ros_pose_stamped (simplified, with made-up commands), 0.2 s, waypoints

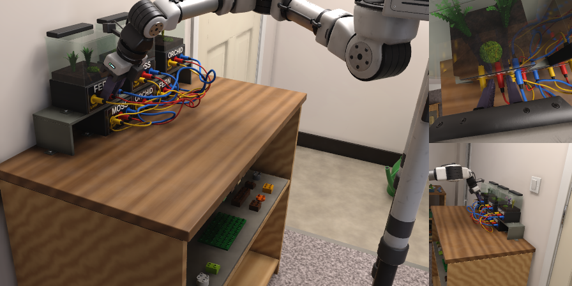R 829 157 126, 50 0 -86, 1 -100 1, 25. Camera 166 1032 525, 35 -83 -44, -91 -42 5
pose: {position: {x: 0.8292, y: 0.1574, z: 0.1257}, orientation: {x: 0.965, y: 0.006, z: 0.261, w: 0.003}}
gripper: {position: 0.0247}

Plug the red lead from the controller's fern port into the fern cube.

pose: {position: {x: 0.8281, y: 0.1576, z: 0.1272}, orientation: {x: 0.965, y: 0.005, z: 0.261, w: 0.003}}
gripper: {position: 0.0258}
